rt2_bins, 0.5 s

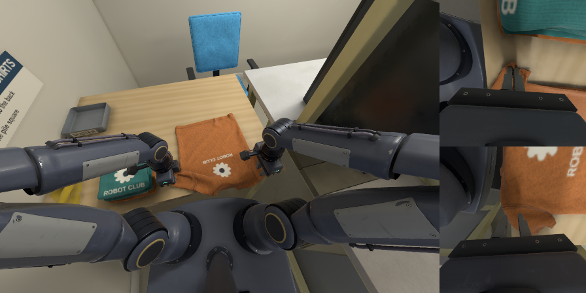R 251 -186 49, -4 -1 -100, 97 23 -4, 22. L 251 162 24, -5 0 -100, 98 17 -5, 3. Base. Head -5 58. Camera 39 -6 586, 53 -5 -85, -9 -100 0

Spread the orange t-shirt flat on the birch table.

0 161 156 159 129 122 192 180 128 128 128 128 128 128 255 128 128 128 128 128
